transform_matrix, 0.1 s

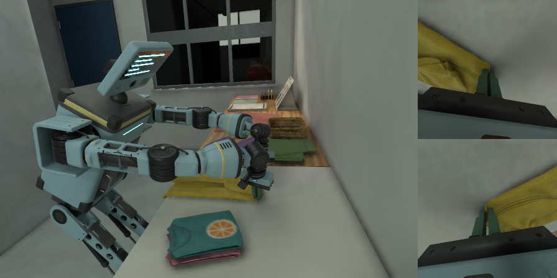R 682 -58 17, 0 31 -95, -95 31 10, 7. L 690 83 18, 0 -31 -95, 95 30 -10, 3. Base. Camera 724 -956 556, -22 92 -31, 97 21 -7
right matrix: -0.326 -0.945 -0.001 0.682 -0.899 0.309 0.310 -0.058 -0.293 0.102 -0.951 0.017; gripper: 0.007
left matrix: -0.312 0.950 -0.002 0.690 0.904 0.296 -0.309 0.083 -0.294 -0.098 -0.951 0.018; gripper: 0.003
base: 0.000 0.000 0.000

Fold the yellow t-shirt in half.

right matrix: -0.326 -0.945 -0.004 0.682 -0.900 0.309 0.309 -0.058 -0.290 0.104 -0.951 0.014; gripper: 0.008
left matrix: -0.317 0.949 -0.005 0.690 0.903 0.300 -0.309 0.084 -0.292 -0.102 -0.951 0.014; gripper: 0.002
